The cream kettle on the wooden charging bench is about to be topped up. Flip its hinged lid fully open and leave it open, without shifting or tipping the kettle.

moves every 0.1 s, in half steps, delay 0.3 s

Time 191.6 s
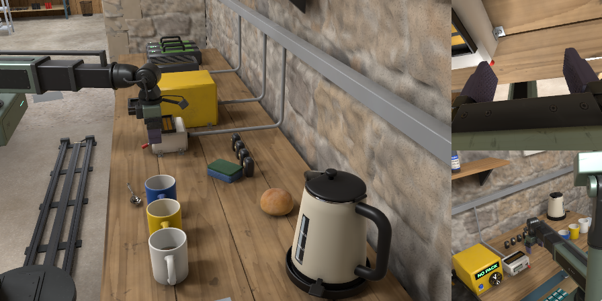C526 R444643569500600500520500402094e419594571

hold
R500496500
R500484500e500484500
R500470500e500470500
R500456500e500462500
R500446500e500458500
R500444500e500456500
R500444500e500456500
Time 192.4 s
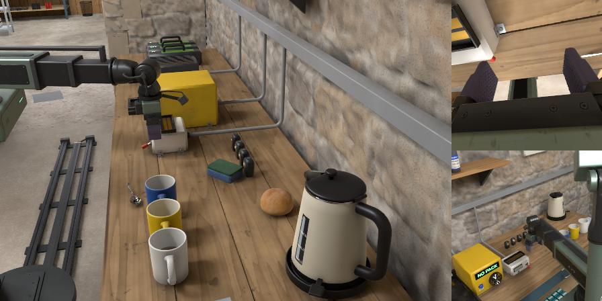C526 R444638569500600500520500402094e419590571

R500444500e500458500
R500444500e500458500
R500444500e500458500
R500444500e500458500
R500448500e500458500
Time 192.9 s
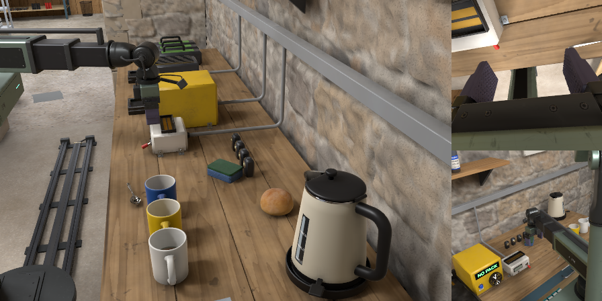C526 R444625569500600500520500402094e419578571

R500458500e500458500
R500476500e500476500
hold
hold
R523500502501502494460
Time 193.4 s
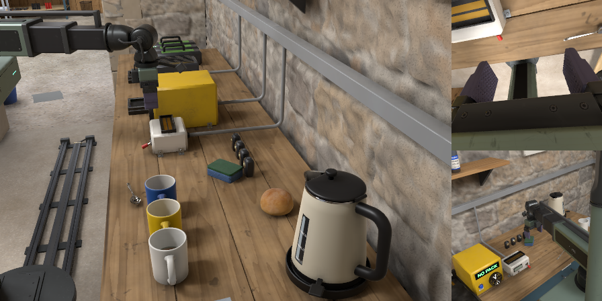C526 R444614569500600500520500402094e419566571

R547500503498504488460
R572500505499508483460
R590496508499510477500
R599494509501510473500
R600492511500508472473
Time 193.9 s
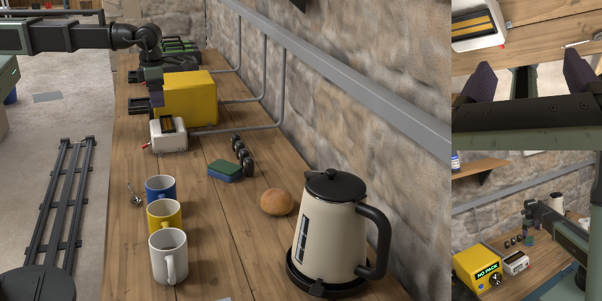C526 R451614569506600499518498402094e422565572

R598488512501508473500
R600486514503510472500
R598484515503510472500
R598482515504510473500
R596480516505508472500
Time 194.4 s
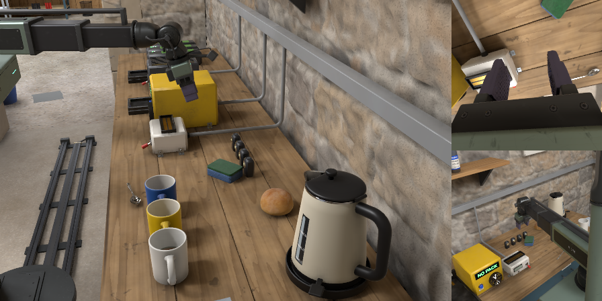C526 R478611572529596498508496400054e437565574

R592480517505508472500
R572482515505506478500
R547486510504504486500
R524492504502502493500
hold
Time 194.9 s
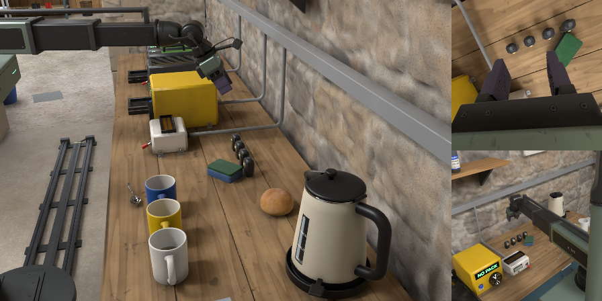C526 R504607576551586498499499400052e453565578

hold
hold
B500498500
B500493500
B500486500
B500478500
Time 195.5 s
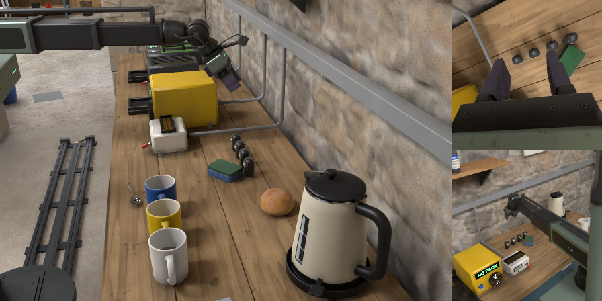C526 R509605577555583499497500400052e457565578

B500470500
B500463500
B500456500
B499451500
B499446500
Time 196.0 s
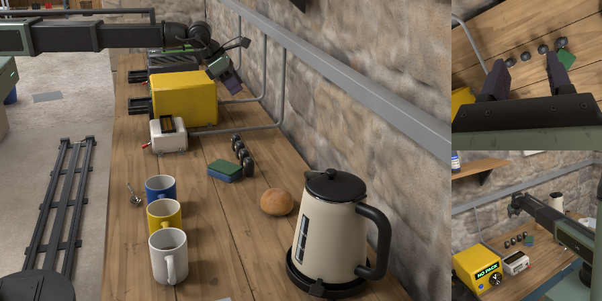C526 R510605568555583499497500400052e459565569

B500442500
B500438500
B500435500
B500432501
B499431501
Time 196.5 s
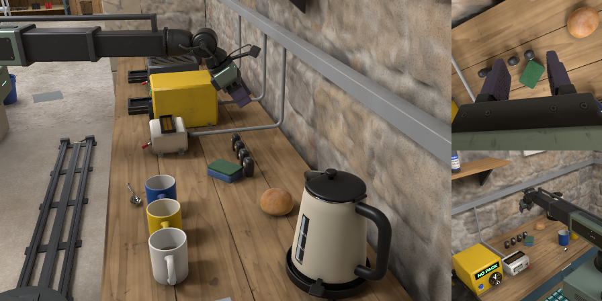C526 R516605540555583499497500400052e464565542

R500500500 B499430500
B500431500
B500432500
B500434500
B499437500
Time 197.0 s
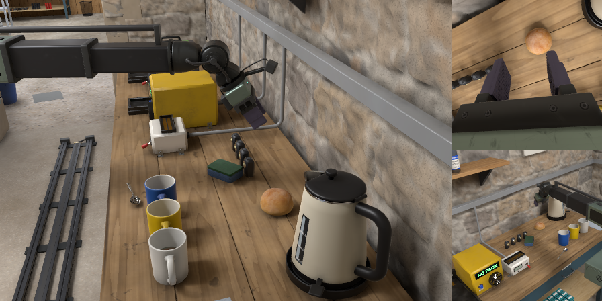C526 R523605503555583499498500400052e471565505

B499440500
B500444500
B500450500
B500456500
B500462500
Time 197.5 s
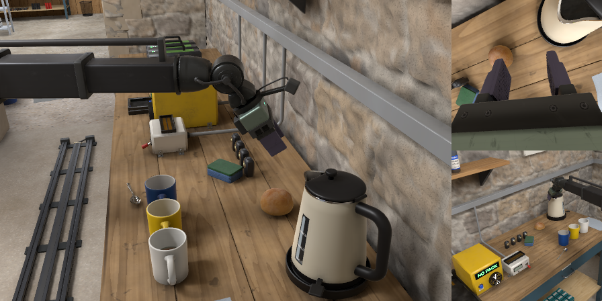C526 R530605468555583499498500400052e478565469

B500469500
hold
hold
hold
hold
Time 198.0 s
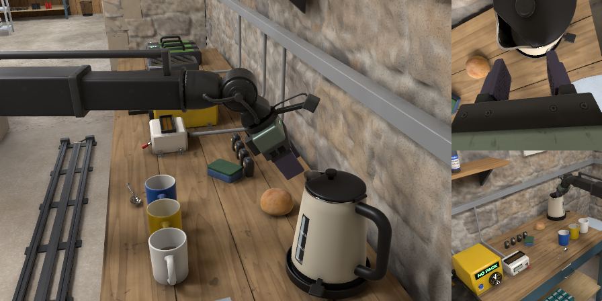C526 R535605444555583499498500400052e483565446

hold
hold
R523502499500500503500
R550506498499500506500
R567508496499500508500
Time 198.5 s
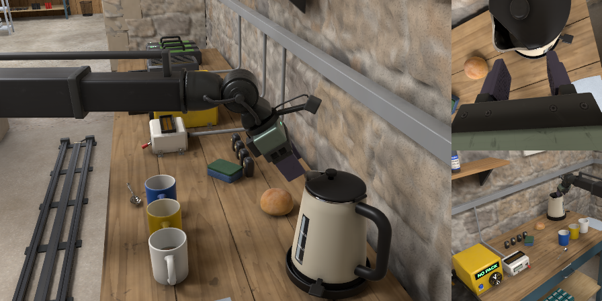C526 R535605444555583499498500400052e483565446

R571508498499502508500
R561506499501502507500
R548504499501500504500
R530502499501500504500
R517502499
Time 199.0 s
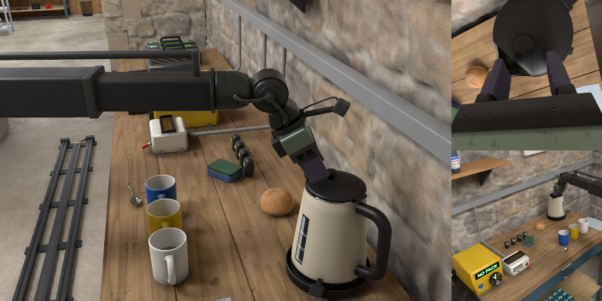C526 R548607443550586498497499400052e499565445

R508500501
R503500500
R500500500500500500468
hold
hold
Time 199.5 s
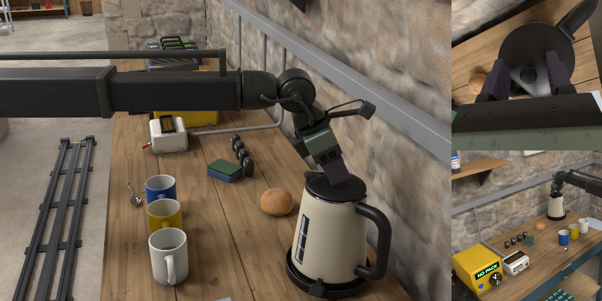C526 R557608443547588499497500400052e508565445

hold
hold
hold
hold
R500500500500500500496
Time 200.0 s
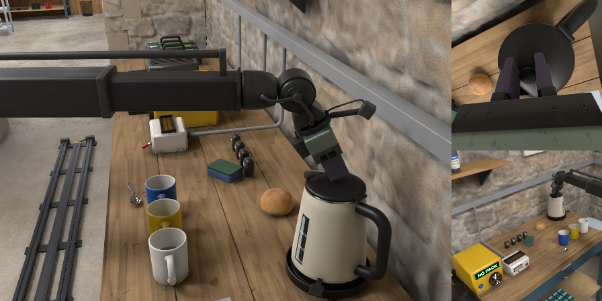C526 R556608443547588499497500400023e508565445

hold
hold
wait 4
R500496500502502496500
R502492499508504491500
R503486495516506484500
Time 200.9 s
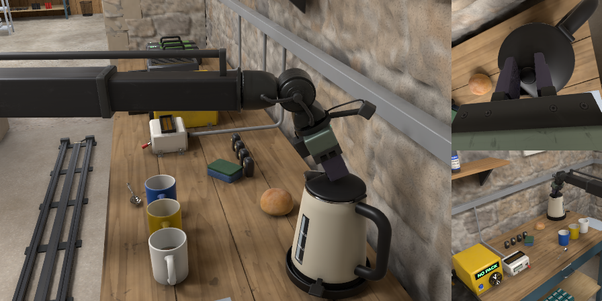C526 R556608443547588499497500400023e508565445

R504480492520506481500
R505478491525506480500
R507476486526506481500
R508476485528508484500
R510476484530508486500
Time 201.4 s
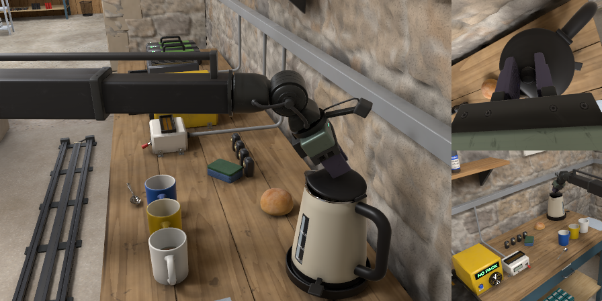C526 R557604442559581507493514401023e504565441

R513478481531510490500
R513480481530510493500
R515484480532510497500
R515486477531510500500
R516488476531510503500
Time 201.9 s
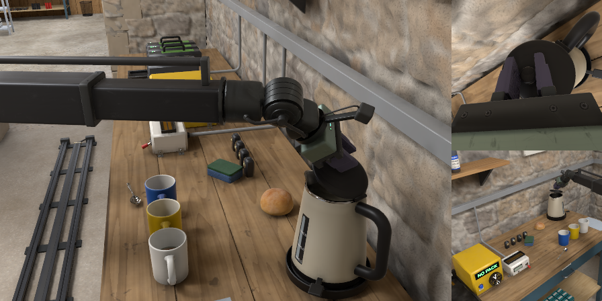C526 R560598438569568524489542410023e501565431

R516490476531512506500
R516494476529512510500
R516496476529510513500
R516500476527510514500
R518502478526512515500
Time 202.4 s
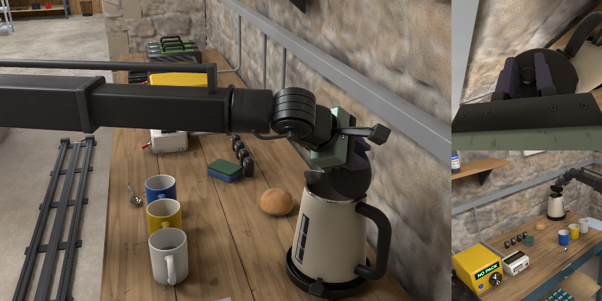C526 R564594432571561536479567429023e504565420

R516504479522510518500
R513504481520508517500
R510504487513506513500
R506504492508504509500
R503502497
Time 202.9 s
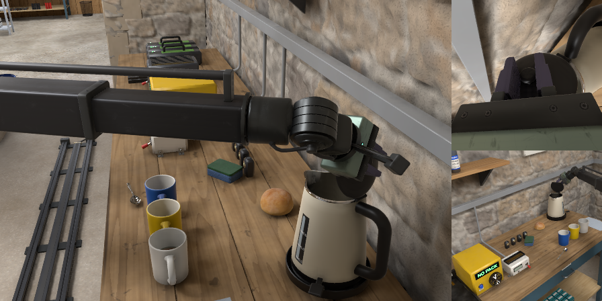C526 R568594426566560545463578450023e511565410

hold
hold
R502500499500502500537
hold
hold
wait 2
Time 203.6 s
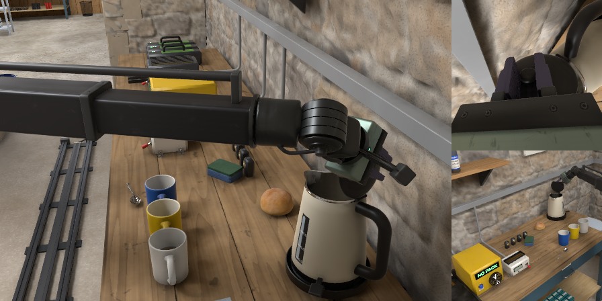C526 R569595425564561546457578456023e513565408

hold
R497500497
R492500491
R479498481502500499500
R463496468
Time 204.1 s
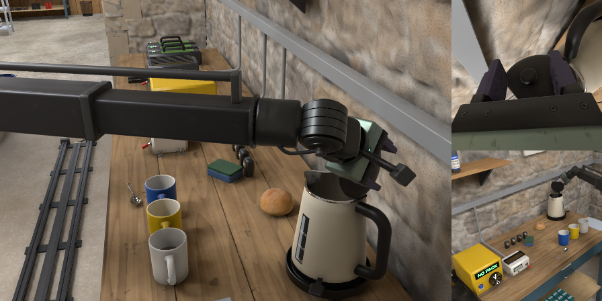C526 R569595424564561546457578456060e513565408

R447494458502500496500
R432492455503500495500
R422492456503500495500
R419492455
R428494463503498497500
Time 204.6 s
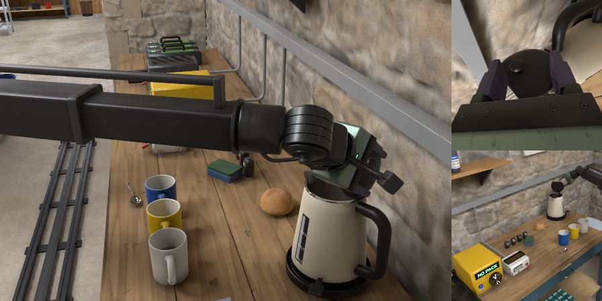C526 R561594418565560546458580457060e505565402

R446496475503500497500
R467500486502500499500
R485500494
hold
hold
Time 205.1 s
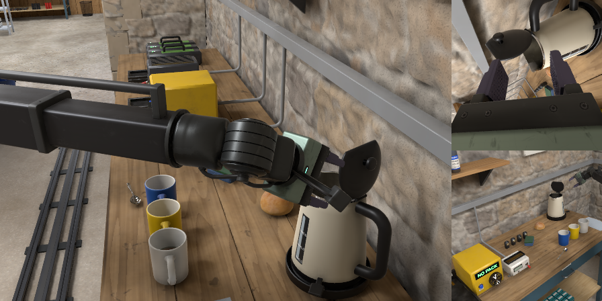C526 R541592407568556548461582459060e485565393

hold
hold
hold
hold
hold
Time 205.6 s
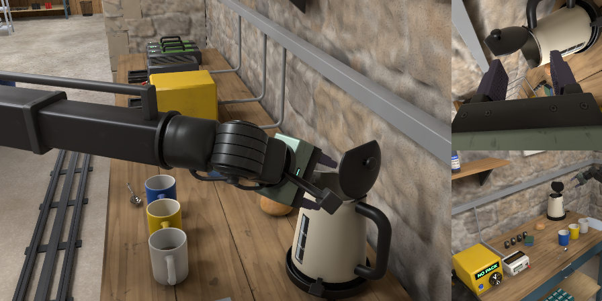C526 R539592407567556548461582459060e483565392

hold
hold
hold
hold
hold
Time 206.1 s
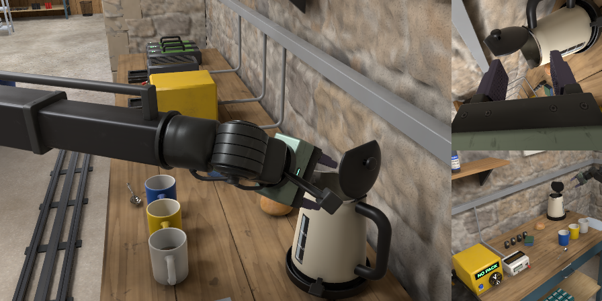C526 R539592407567556548461582459060e483565392

done
